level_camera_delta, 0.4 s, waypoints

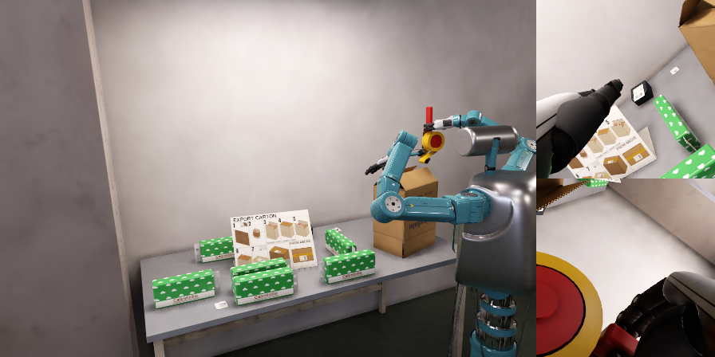R 871 178 1987, -27 15 95, -96 0 -27, 16, tips 14 29 124, 23 60 126, 7 60 126. L 468 355 1459, -4 100 8, 40 9 -91, 30, tips 55 -104 74, 27 -144 97, 4 -153 102. Base. Camera 1607, -1 21 98, 100 5 0

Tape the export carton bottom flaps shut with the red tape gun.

R495500500500500499485t498523492i498486495m499490496 L496502500500500500501t499500500i500500500m500500500 B501501500
